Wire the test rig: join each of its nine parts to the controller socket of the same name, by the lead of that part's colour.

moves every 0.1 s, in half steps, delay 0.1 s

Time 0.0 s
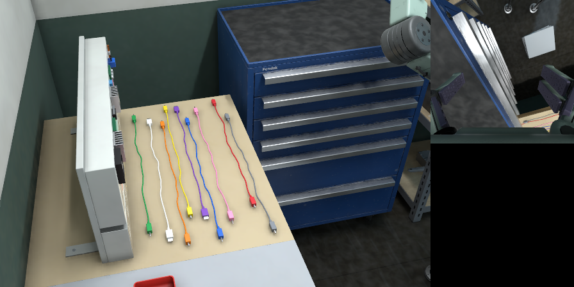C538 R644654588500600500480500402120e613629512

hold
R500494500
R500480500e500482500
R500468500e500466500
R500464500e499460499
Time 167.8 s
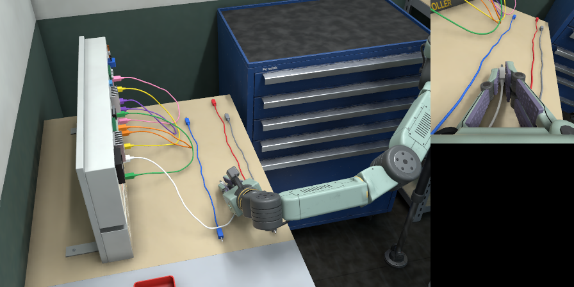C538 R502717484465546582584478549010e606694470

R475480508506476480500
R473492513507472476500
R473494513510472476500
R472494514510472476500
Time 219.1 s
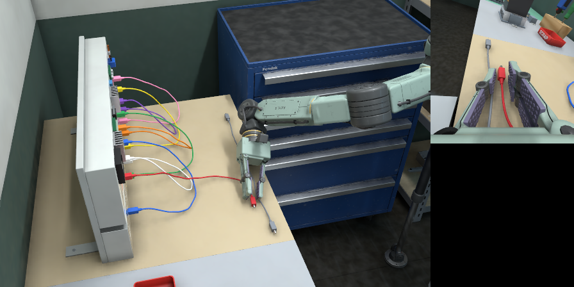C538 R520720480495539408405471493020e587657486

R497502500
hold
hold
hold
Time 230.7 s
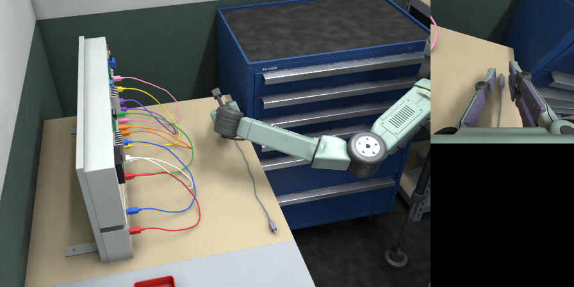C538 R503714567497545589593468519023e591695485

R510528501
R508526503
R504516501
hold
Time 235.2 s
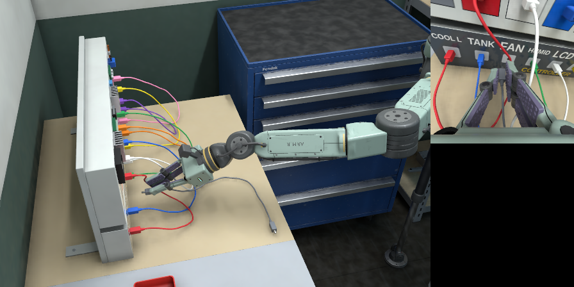C538 R455707474411545492482482597012e599668472

R480514520e479506518
Re494500506
hold
hold
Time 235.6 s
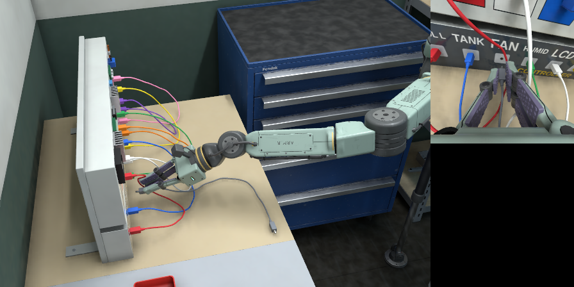C538 R453708476411545492482482597012e596669475

R499502501
R494502500499500501500
R482502499494498500500
R475502497490498499500
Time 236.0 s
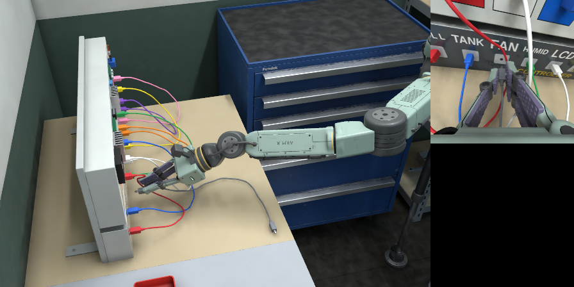C538 R452709476411545491482483597012e596669475

R476500498493498499500
R480500497494498500500
R486500497
R487500499
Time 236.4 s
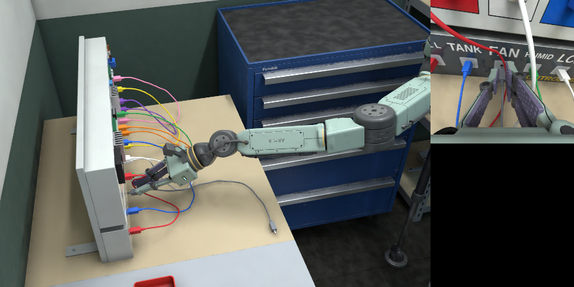C538 R447709476411545488481488597012e591669480

hold
hold
R489500497
R482502496
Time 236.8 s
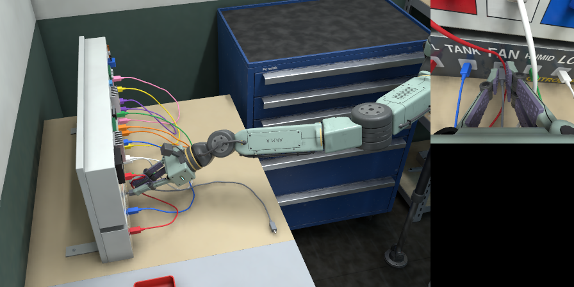C538 R446709476412545488481488597012e590670481

R477504494500500503500
R475504494
R479504496
hold
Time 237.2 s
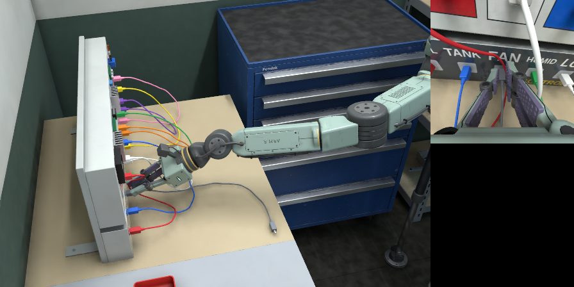C538 R444709475412546488481488597012e588670484

hold
R492502500
R500502503500500503500
R501500501
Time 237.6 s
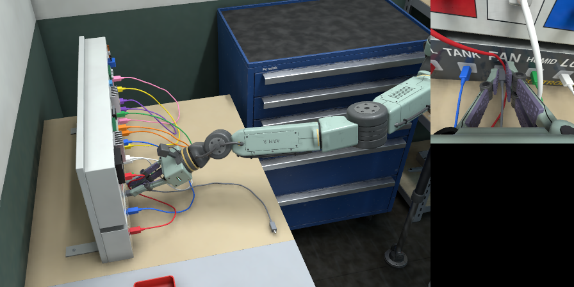C538 R444709475412545488481488597012e588670483

R500500503500500500500
hold
hold
R501500501500500500511
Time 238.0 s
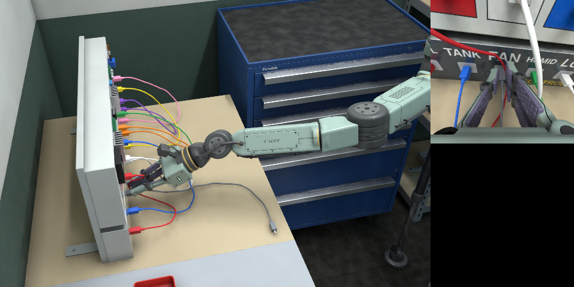C538 R444709475412545488480488597012e588670483

hold
hold
hold
R503498500
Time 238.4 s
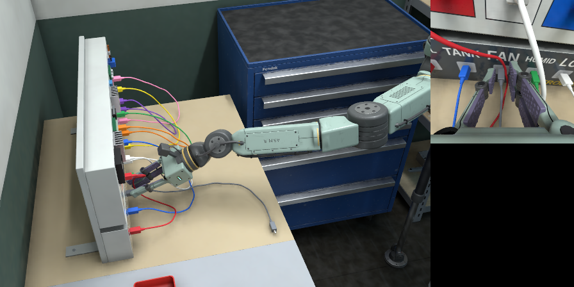C538 R444709476412545488480488597023e588670483

R520484503
R541468504501500499500
R562458506501502490500e551446455
R575458510504504482500
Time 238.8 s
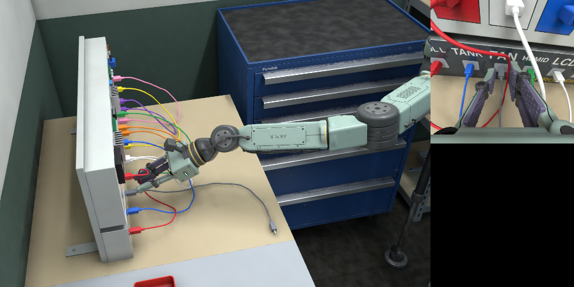C538 R450704476412546488480488597023e592667479

R585458515506504472500
R593458517507504465500
R595450513507504468500
R592440505506504475500
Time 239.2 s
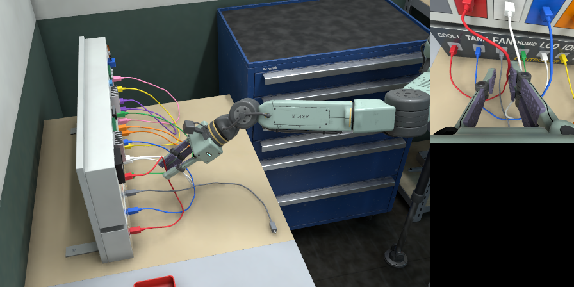C538 R469695479423563492480488597023e604653471

R588438489504496484500
R588442478504486493500e574456475
R582466472504476499500e568482472
R575488471506468500500e557504472
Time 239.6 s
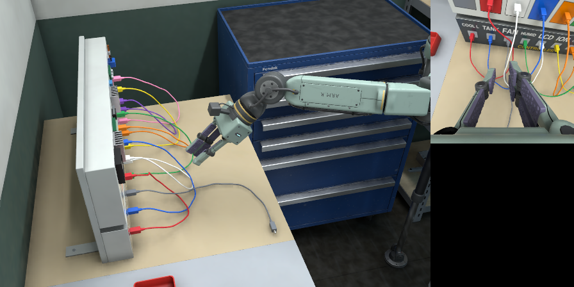C538 R490682475429569488471487595023e622641464

R567504473504464501500e545510478
R561510476503462503500e534520480
R561512476504460504500e531510486
R558512476504460504500e528496492
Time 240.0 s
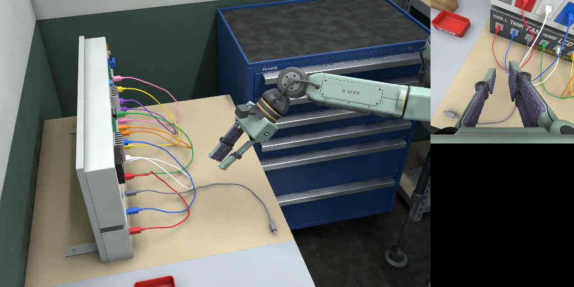C538 R502684471432568473450484585023e629644461

R560514475503460503500
R557516478503462503500
R552518479501462504500
R548520480499462507500e503508497
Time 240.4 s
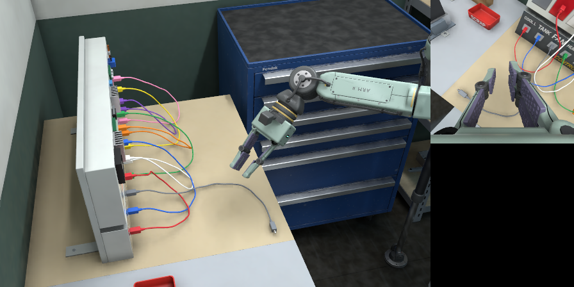C538 R514687466440567456428480567023e634642459

R542522483496462507500e493528493
R535526485496462507500e482528496
R528528489493464507500
R524532490489464508500
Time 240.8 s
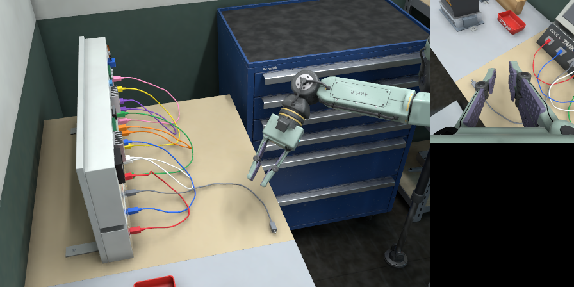C538 R522691462451563439414477546023e634646458

R521534493489464508500
R518534493487464507500e450502518
R518532493487464507500e448500521
R518532493486464506500
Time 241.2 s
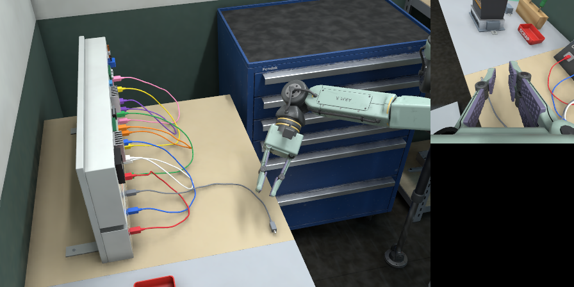C538 R527698460465554423406474524023e626648460

R520532492487464504500e448512521
R520534494487466504500e445500529
R518528496487468504500e448502529
R516524496489470503500e453506527
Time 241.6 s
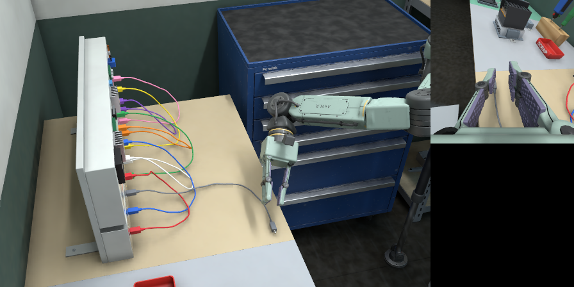C538 R532706459487543411404471500023e612649467

R514522494490476501500e462504524
R510516496493482501500e472500520
R504510499497490500500
hold
